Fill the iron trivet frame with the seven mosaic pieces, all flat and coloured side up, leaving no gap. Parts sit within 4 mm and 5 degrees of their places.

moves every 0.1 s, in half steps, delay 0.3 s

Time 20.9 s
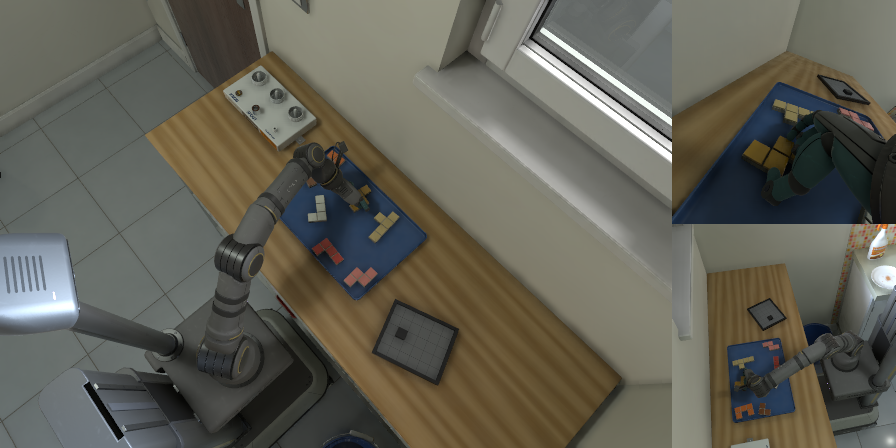C569 R517779378537590524555500417029t513511591i513568592m505537561e448729318

R502464497500498500500t500507499i501492498
R508440484500494500500
R520422459500490500500t500508498i501491497m500500498
R533428426500486500500
R545450399500482500500t500510498i501489497
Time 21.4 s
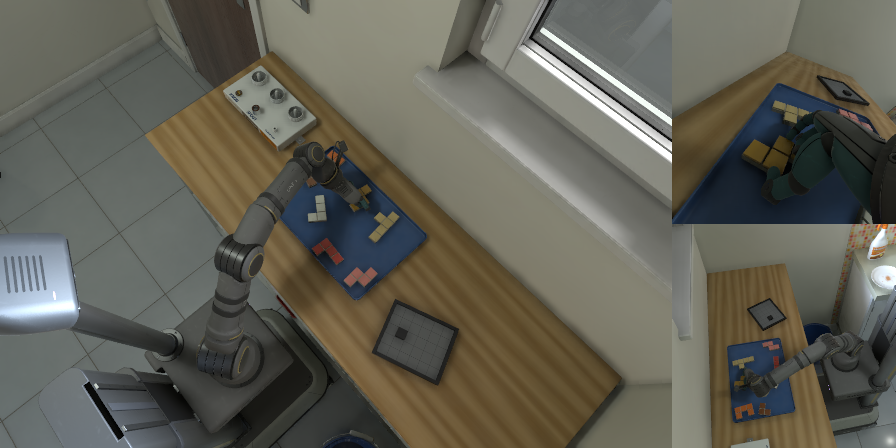C569 R517776377537590524556500417029t513511591i513568592m505537558e447727317

R552476380500482500500
R555492372500480500500
R556498370500482500500t500511497i502487496m500500498
R556500370500480500500
R556500370500482500500t500513497i502486496
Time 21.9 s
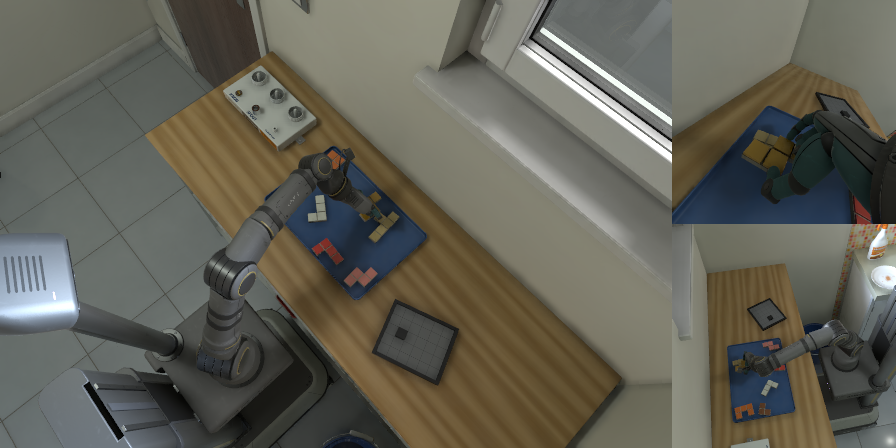C569 R525765361534590528565500424028t514512591i513569592m505537556e445715300

R557500368500482500500
R556498370500482500500t500513496i502485495m500501499
R557498371500480500500
R557498371500480500500
R557500371500480500500
